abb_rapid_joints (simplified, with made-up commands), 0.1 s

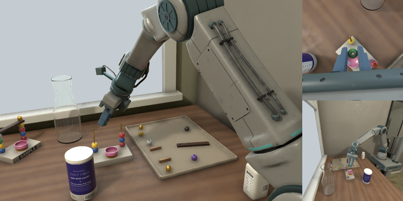R joints -27 37 -20 91 51 40 105, 670 217 146, 31 40 -86, 79 -62 -1, 20. Torso joints 488. Base. Camera -185 346 541, 88 -30 -36, -33 -94 -2
MoveAbsJ [-26.9,36.7,-19.7,90.9,51.2,40.2,105.3], v10, fine, tool0;
g_MoveTo 19.8;
Set_torso [487.7];
Set_base [0.0,0.0,0.0];

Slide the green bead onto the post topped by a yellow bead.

MoveAbsJ [-32.9,37.0,-23.8,91.4,50.3,35.3,117.2], v300, fine, tool0;
g_MoveTo 16.6;
